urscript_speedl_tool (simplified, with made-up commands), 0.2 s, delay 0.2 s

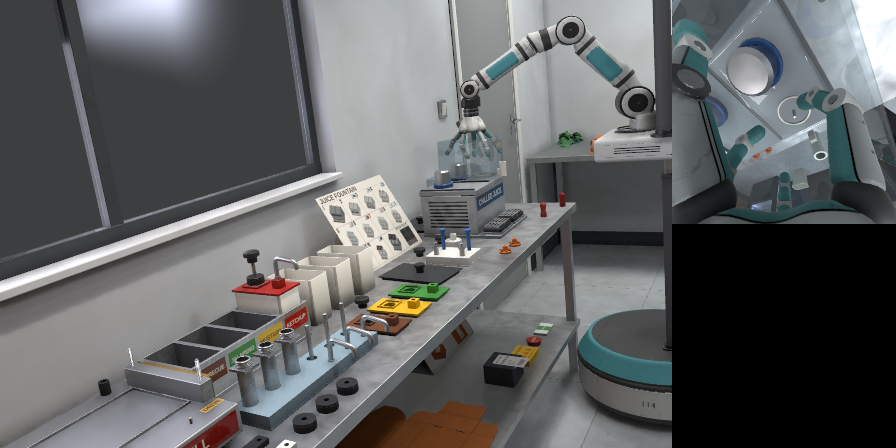R 500 340 2480, -4 100 -4, 82 1 -57, 158, tips 0 -112 133, 36 -11 147, 61 84 139, -60 84 139, -33 -9 146. Base. Camera 616, -3 21 98, 99 14 0

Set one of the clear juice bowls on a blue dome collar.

speedl(in_tool([0.008, -0.009, 0.005, -0.01, 0.04, -0.08]), a=5)
rq_move(0)
set_thumb([0.000, 0.005, 0.007])
set_index([-0.008, -0.012, -0.007])
set_middle([-0.001, 0.008, -0.005])
set_ring([-0.020, -0.008, -0.005])
set_little([0.020, -0.037, -0.002])
set_base([0.000, 0.000, 0.00])
